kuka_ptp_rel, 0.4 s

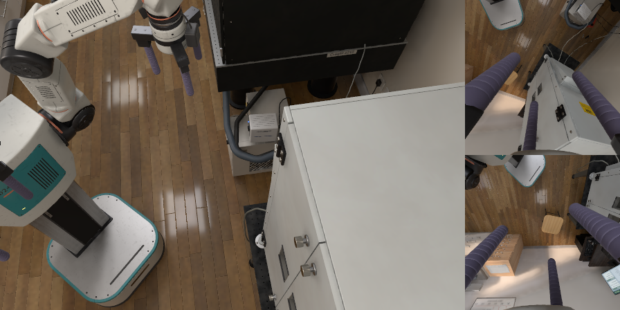R joints 170 10 47 61 90 163 144, 426 -86 1589, 0 0 -100, 0 100 0, 116. L joints 169 -8 -38 57 127 155 82, 467 380 1585, 2 5 -100, 3 100 5, 100. Torso joints 806. Camera 907 -2 2243, -29 37 -88, 80 59 -2

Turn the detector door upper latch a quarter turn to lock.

R: PTP_REL {A1 0.03, A2 0.08, A3 0.37, A4 0.25, A5 0.17, A6 -0.29, A7 0.62}
L: PTP_REL {A1 -2.51, A2 -6.42, A3 2.94, A4 2.70, A5 14.62, A6 -25.47, A7 14.94}
L: GRIP(83.3)
SET_torso({t1 0.9})
